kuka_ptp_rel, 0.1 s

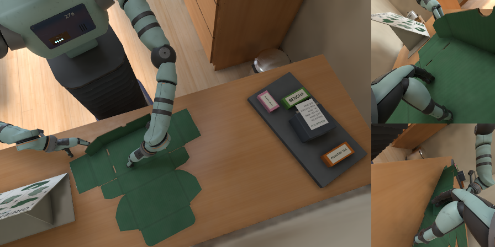R joints 14 57 -25 119 85 -60 -33, 405 -212 27, 32 0 -95, 17 98 6, 71, tips 13 -3 105, 18 81 105, 4 81 105. L joints 75 20 -72 47 128 -65 -46, 556 -14 14, -3 -1 -100, 1 100 -1, 71, tips 13 3 105, 18 -80 106, 3 -81 104. Torso joints 249. Base. Camera 842 67 983, -31 15 -94, 51 86 -3

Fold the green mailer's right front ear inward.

R: PTP_REL {A1 3.75, A2 -1.27, A3 -1.53, A4 -3.06, A5 3.16, A6 -1.50, A7 -0.78}
R: GRIP(70.9)
L: PTP_REL {A1 -0.01, A2 0.04, A3 -0.01, A4 0.09, A5 -0.02, A6 0.03, A7 0.03}
L: GRIP(70.7)
